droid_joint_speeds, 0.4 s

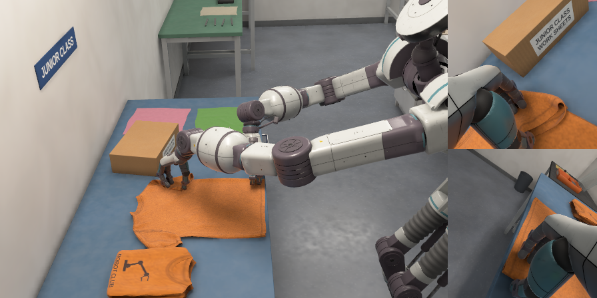R joints 63 48 -46 105 86 -73 -48, 626 -167 827, 0 0 -100, 4 100 0, 42, tips 22 26 154, 30 89 155, 5 90 155. L joints 102 7 -91 53 68 -47 22, 933 -131 827, -5 2 -100, -86 51 5, 46, tips 21 -25 153, 30 -91 155, 6 -91 155. Torso joints 455. Base. Camera 687 1425 1892, 3 -86 -51, -100 -2 -4

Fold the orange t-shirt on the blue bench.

[-0.01, 0.00, 0.00, -0.02, 0.00, 0.01, -0.02, 0.65, 0.000, 0.000, 0.000, 0.000, 0.000, 0.000, 0.000, 0.000, 0.000, -0.01, -0.01, 0.00, -0.03, 0.00, 0.01, -0.01, 0.61, 0.000, 0.000, 0.000, 0.000, 0.000, 0.000, 0.000, 0.000, 0.000, 0.000, 0.000, 0.000, 0.000]
